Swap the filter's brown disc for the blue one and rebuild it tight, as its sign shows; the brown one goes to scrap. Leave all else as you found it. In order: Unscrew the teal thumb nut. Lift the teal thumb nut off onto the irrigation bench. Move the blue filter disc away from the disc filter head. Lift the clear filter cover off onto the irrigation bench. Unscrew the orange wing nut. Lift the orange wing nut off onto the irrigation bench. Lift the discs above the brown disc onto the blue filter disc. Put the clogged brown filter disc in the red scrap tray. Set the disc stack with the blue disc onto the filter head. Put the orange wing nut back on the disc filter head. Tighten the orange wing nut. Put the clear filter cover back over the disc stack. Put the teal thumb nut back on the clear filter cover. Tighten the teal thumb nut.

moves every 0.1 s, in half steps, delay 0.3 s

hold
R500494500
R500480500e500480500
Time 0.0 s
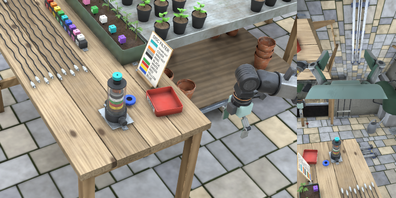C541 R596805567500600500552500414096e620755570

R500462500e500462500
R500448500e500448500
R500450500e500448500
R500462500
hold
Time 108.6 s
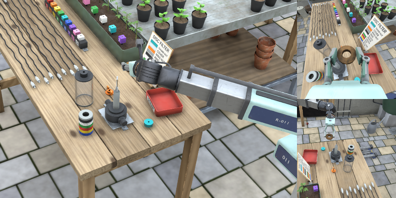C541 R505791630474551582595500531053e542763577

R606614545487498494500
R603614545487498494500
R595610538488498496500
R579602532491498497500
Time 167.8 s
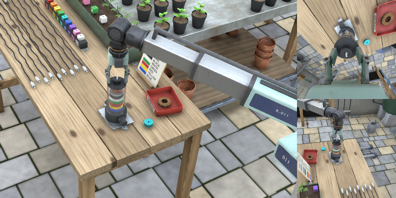C541 R489803623500600500599500512055e512750613

R524468475500486500500
R552492459500476500500
R580516447500468500500
R606540450500462500500
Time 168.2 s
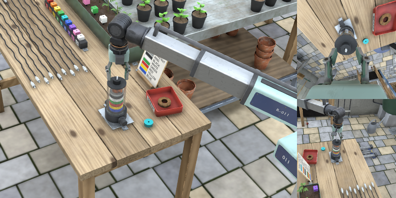C541 R490798622500600500599500515055e512746613

R619560463500460500503
R616584479499460498500
R603604492499462498500
R579622501500464500500
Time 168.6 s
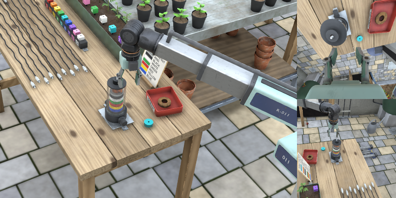C541 R503800614499600500595500532055e524747606

R557634503500468500500
R535628503500474500500
R519612504500480500500
R508584502
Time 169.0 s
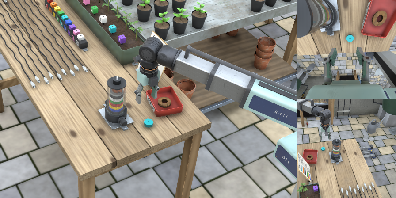C541 R519818613500600500585500552058e541761603

R503562501500494500500
R500536500
hold
hold
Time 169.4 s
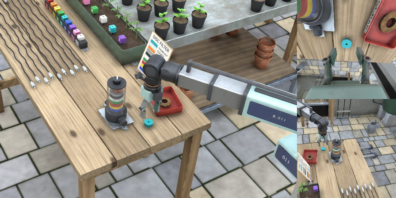C541 R523836613500600500579500561058e546777603

hold
R500524500
R500544500
R500558500
R498554501
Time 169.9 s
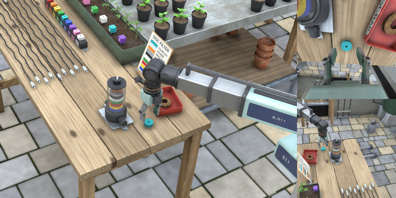C541 R523839613500600500579500562058e546781603

R500536500
hold
hold
R500500500500500500460
